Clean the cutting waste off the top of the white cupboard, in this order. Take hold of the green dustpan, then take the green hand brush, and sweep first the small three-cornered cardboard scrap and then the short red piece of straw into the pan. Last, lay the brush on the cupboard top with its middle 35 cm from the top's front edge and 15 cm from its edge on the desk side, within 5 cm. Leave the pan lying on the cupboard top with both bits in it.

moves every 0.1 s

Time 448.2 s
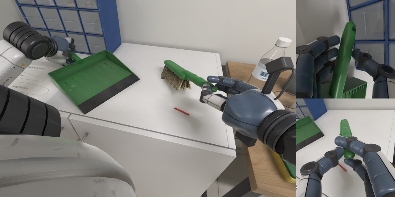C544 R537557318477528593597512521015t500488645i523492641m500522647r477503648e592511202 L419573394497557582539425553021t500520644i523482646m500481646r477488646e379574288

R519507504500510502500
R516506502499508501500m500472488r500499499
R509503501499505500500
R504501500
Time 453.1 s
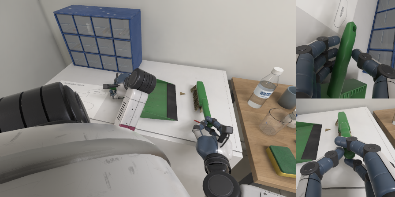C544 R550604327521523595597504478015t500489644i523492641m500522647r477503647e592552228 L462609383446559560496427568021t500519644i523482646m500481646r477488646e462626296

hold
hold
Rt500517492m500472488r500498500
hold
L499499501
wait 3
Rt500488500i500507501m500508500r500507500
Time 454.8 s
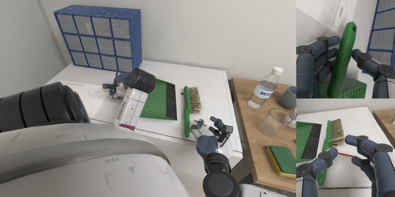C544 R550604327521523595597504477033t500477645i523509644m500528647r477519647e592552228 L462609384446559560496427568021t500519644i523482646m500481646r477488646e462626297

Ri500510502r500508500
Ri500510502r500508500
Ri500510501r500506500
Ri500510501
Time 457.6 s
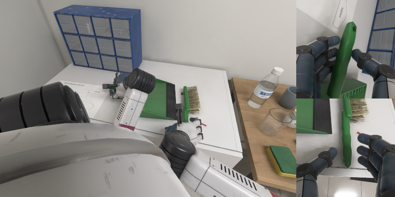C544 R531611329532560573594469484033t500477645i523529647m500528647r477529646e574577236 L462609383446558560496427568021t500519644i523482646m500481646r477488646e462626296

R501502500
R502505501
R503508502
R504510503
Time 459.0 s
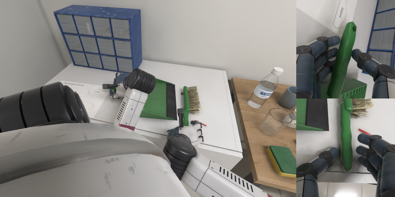C544 R533618331532560573594469484026t500480645i523529647m500524647r477529646e574579235 L462609383446559560496427568021t500519644i523482646m500481646r477488646e462626296

Rm500492500
Rm500491499
Rt500507499m500491499
Rt500509498m500490499
Rt500512496
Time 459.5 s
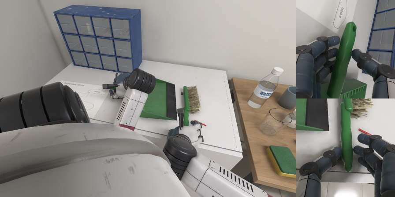C544 R533618331532560573594469484019t500485646i523529647m500522649r477529646e574579235 L462609383446559560496427568021t500519644i523482646m500481646r477488646e462626296

Rt500513495
Rt500514494
Rt500513493
hold
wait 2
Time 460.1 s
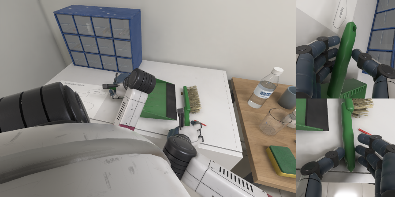C544 R533618331532560573594469484017t500490644i523529647m500525650r477529646e574579235 L462609383446559560496427568021t500519644i523482646m500481646r477488646e462626296

R501496501
R503491502500499501500 Lt500495499i500503500m500506498r500504499
R507487502500498502500
R512485501500497502500
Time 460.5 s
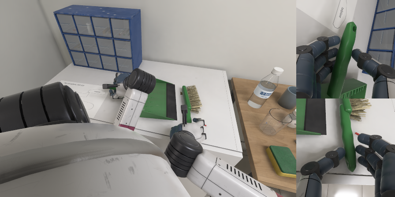C544 R536614332530560574595471485017t500491643i523529647m500526650r477529646e576577235 L462609383446559560496427568021t500519644i523482646m500481646r477488646e462626296

R522486498500497501500
R531490493500497499500e523493481
R536494489500497498500e525494477
R538496487500497498500e526493474
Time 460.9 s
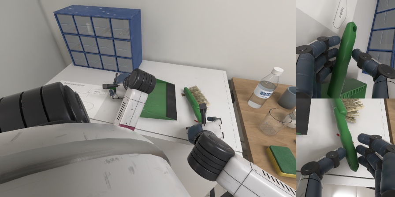C544 R549610329527560575595470490017t500492642i523529647m500526650r477529646e585574228 L462609383446559560496427568021t500519644i523482646m500481646r477488646e462626296

R539498486500497499500e527492471
R538500484500496500500e526492468
R537501482500496500500e524492466
R534501481500495500500e521492466
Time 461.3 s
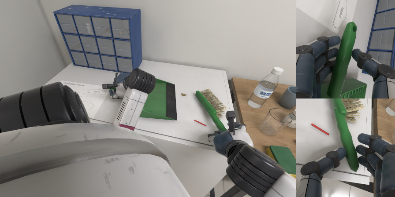C544 R565610322523560576595469495017t500492642i523529647m500526650r477529646e596570214 L462609383446559560496427568021t500519644i523482646m500481646r477488646e462626296

R524504478500495500500e517496468
R515507475500496500500e513500470
R506509473500497500500e509503472
R501510472500497500500
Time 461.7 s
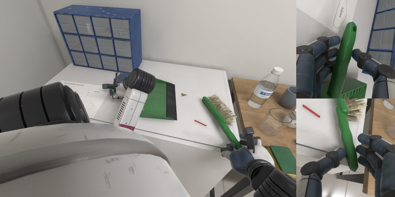C544 R570613311519560578595469501017t500492642i523529647m500526650r477529646e602569201 L462609383446559560496427568021t500519644i523482646m500481646r477488646e462626296

R498511476
R498511480500498500500
R498508488500499500500
R499505494
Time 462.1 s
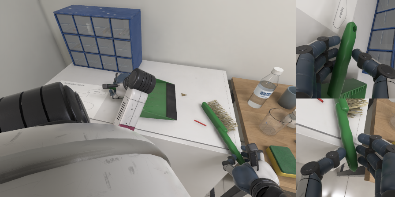C544 R569617304517560578595469503017t500492642i523529647m500526650r477529646e603572193 L462609383446559560496427568021t500519644i523482646m500481646r477488646e462626296

R499503498
hold
hold
Rt500497501m500493498
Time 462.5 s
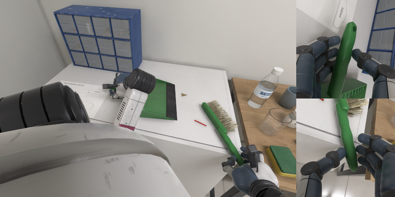C544 R569617303517560578595469503017t500492642i523529647m500526650r477529646e603572193 L462609383446559560496427568021t500519644i523482646m500481646r477488646e462626296

Rt500499500m500499500
Rt500499500i500502500m500502500r500502500
Rt500499500i500503500m500504500r500503500
Rt500497500i500505500m500504500r500505500
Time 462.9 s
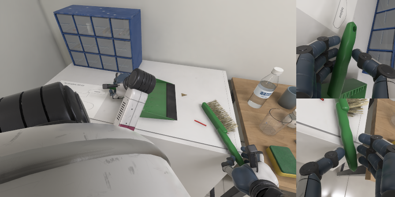C544 R569618303517560578595469503021t500490643i523531647m500529650r477531646e603572193 L462609383446559560496427568021t500519644i523482646m500481646r477488646e462626296

Rt500486501i500508500m500508498r500508500
Rt500480501i500509500m500506497r500509500
Rt500482501i500505500m500502497r500505500
Rt500488501i500499500m500499498r500499500
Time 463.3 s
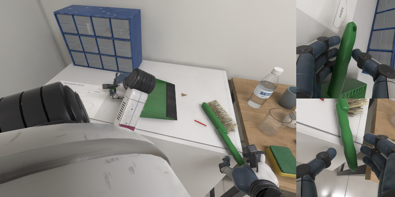C544 R569618303517560578595469503043t500473644i523539647m500534647r477539646e603572193 L462609383446559560496427568021t500519644i523482646m500481646r477488646e462626296

Rt500493501i500496500m500498499r500496500
Ri500494500m500498500r500494500
Ri500494500r500494500
Rm500499500
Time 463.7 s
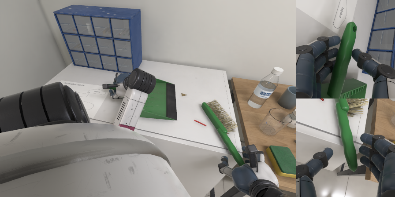C544 R569618303517560578595469503046t500468645i523533647m500532647r477533647e603572193 L462609383446559560496427568021t500519644i523482646m500481646r477488646e462626296

R501500499501500499500
R502501497502497496500
R504501493503494493500
R507501490505491490500
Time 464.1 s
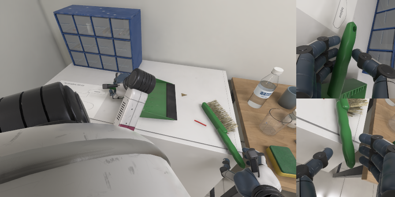C544 R570618302517556581592462507046t500468645i523531647m500531647r477531647e604572190 L462609383446559560496427568021t500519644i523482646m500481646r477488646e462626296

R508501489506489488500
R506502489506490487500e501505478
R504501492505493486500e498508484
R502502495505496484500
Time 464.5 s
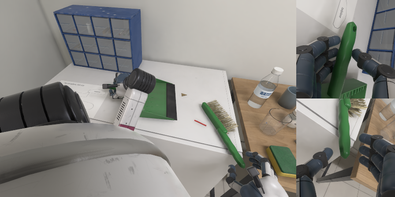C544 R573618298516546587581443515046t500468645i523531647m500531647r477531647e604573182 L462609383446559560496427568021t500519644i523482646m500481646r477488646e462626296

R501501498505497483500
R500502498504498482500
R500501499504498482500
R499501499505498482500
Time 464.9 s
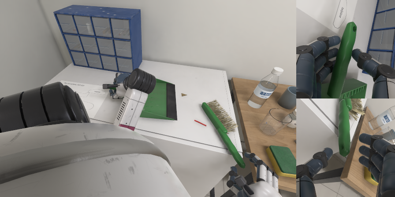C544 R573618297524535591563423513046t500468645i523531647m500531647r477531647e603577181 L462609383446559560496427568021t500519644i523482646m500481646r477488646e462626296

R500502499505498483500
R500502498504498483500e495512498
R500502498504498482500
R500502498505498482500
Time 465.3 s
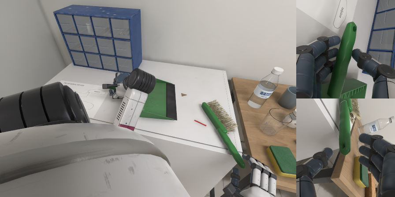C544 R573619297528522593540409509046t500468645i523531647m500531647r477531647e601581181 L462609383446559560496427568021t500520644i523482646m500481646r477488646e462626296

R500502499505498483500
R500502499504498483500
R500502499504498483500
R500502499504498485500
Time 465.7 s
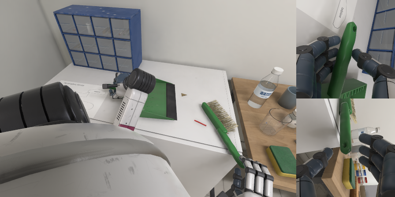C544 R573619296529509595516401504046t500468645i523531647m500531647r477531647e599584181 L462609383446558560496427568021t500520644i523482646m500481646r477488646e462626296

R501501499503499488500
R500500499502499493500
R500500500501500497500 Lt500494497i500503499m500504498
hold
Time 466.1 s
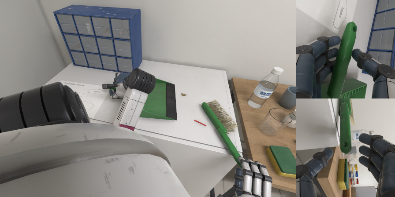C544 R573619296529504596507400502046t500468645i523531647m500531647r477531647e599585181 L462609383446559560496427568021t500519644i523482646m500481646r477488646e462626296

hold
hold
R500500502
R499500505
R499500509e497503505
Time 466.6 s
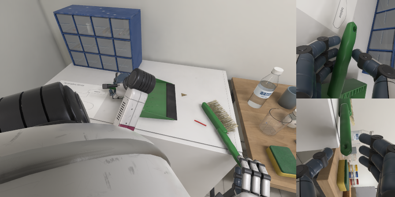C544 R573619298529504596507400502046t500468645i523531647m500531647r477531647e598585183 L462609383446559560496427568021t500520644i523482646m500481646r477488646e462626296

R498500511
R498500509
R499500506
R500500503
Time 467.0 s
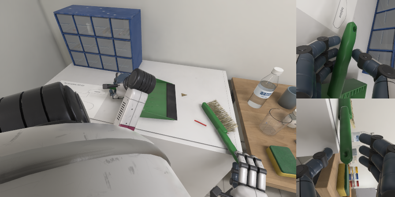C544 R572619301529504596507400502046t500468645i523531647m500531647r477531647e597586185 L462609383446559560496427568021t500520644i523482646m500481646r477488646e462626296

hold
hold
Rt500504500i500496500m500495500r500496500
Rt500505500i500495500m500494500r500495500
Rt500505500i500495500r500495500
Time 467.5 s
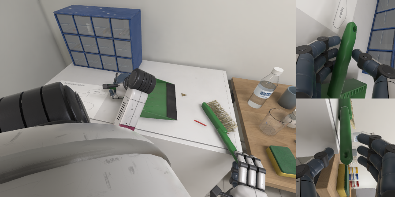C544 R572619301529504596507400502039t500471645i523528647m500527647r477528647e597586186 L462609383446559560496427568021t500520644i523482646m500481645r477488646e462626296

Rt500505500i500495500m500494500r500495500
Rt500505500i500495500m500494500r500495500
Rt500505500i500495500m500494500r500495500
Rt500505500i500495500m500494500r500495500
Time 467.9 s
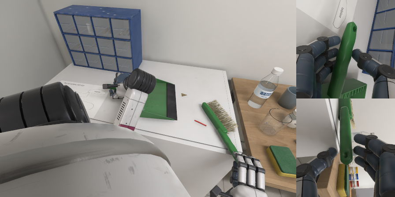C544 R572619301529504596507400502027t500476645i523522647m500521647r477523646e597586186 L462609383446559560496427568021t500520644i523482646m500481645r477488646e462626296

Rt500505500i500495500m500494500r500495500
Rt500505500i500495500m500494500r500495500
Rt500505500i500495500m500499499r500495500
Rt500505500i500495500m500500499r500495500
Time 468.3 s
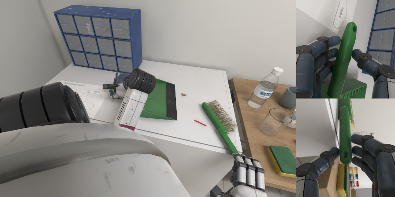C544 R572619301529504596507400502020t500481645i523517647m500519647r477517647e597586186 L462609383445558560496427568021t500520644i523482646m500481645r477488646e462626296

Rt500505500i500495500r500495500
Rt500499500i500498500r500495500
Rt500499500i500500499r500495500
Rr500495500
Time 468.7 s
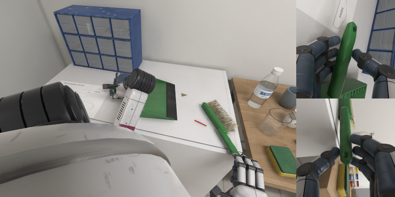C544 R572619301529504596507400502021t500481645i523515647m500520647r477511647e597586186 L462609383446559560496427568021t500520644i523482646m500481645r477488646e462626296

Rr500495500
Rr500495500
Ri500501501r500495500
Rt500506498i500499500m500497499r500499499
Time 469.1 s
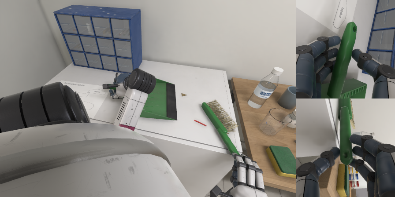C544 R572619301529504596507400502021t500481645i523516647m500520647r477506647e597586186 L462609383446558560496427568021t500520644i523482646m500481645r477488646e462626296

Rt500512496i500495499m500494498r500497498
Rt500512495m500493498r500497498
Rt500512495i500494498m500492498r500497498
Rt500513495i500494498m500490497r500497498
Rt500514493i500493497m500489496r500497498
R500500500t500516493i500492497m500488496r500497499
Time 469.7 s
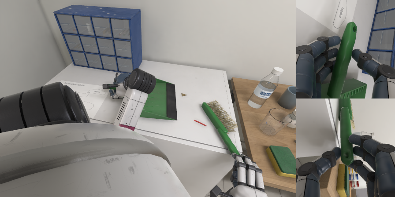C544 R572619301529503596507400501017t500485644i523515646m500519647r477501643e597586186 L462609383446558560496427568021t500520644i523482646m500481645r477488646e462626296

Rt500518491i500491496m500487495r500496498
Rt500520490i500489496m500485495r500496498
hold
Rt500521490i500488496m500484495
R500500500
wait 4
R500499500499500501500
R500497501499500504500
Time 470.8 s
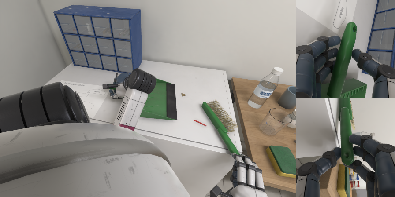C544 R572619301529504596508400502016t500485644i523515646m500519647r477500643e597586186 L462609383446559560496427568021t500520644i523482646m500481645r477488646e462626296

R501494503498501508500
R502491504496502512500
R503489505495501516500
R503489506496501517500
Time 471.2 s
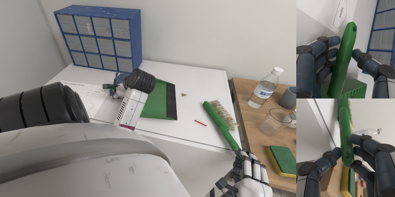C544 R573616303528514595527404506016t500486644i523514646m500520647r477501643e599583186 L462609383446558560496427568021t500520644i523482646m500481645r477488646e462626296

R502488506496502517500
R502488505495502518500t500519491i500488495m500483494r500497500e506489502 Lt500494498m500503499r500504498
R503489505496501518500
R503490505496501517500
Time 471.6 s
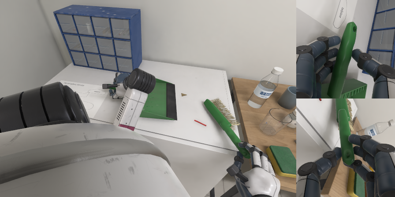C544 R574611305525527593551415511016t500486644i523514646m500520647r477501644e602577187 L462609383445559560496427568021t500520644i523482646m500481646r477489646e462626296

R503490506496502517500
R502491506496502518500
R502492505496501518500
R503492505496501518500
